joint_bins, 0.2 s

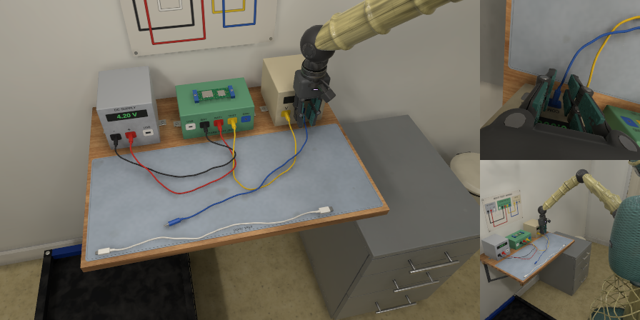R joints 133 50 4 90 -52 -46 36, 703 -627 58, 0 0 -100, 54 84 0, 25. Torso joints 678. Camera 289 66 755, 46 -48 -75, -71 -70 1

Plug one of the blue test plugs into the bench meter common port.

128 128 128 128 128 128 128 78 128
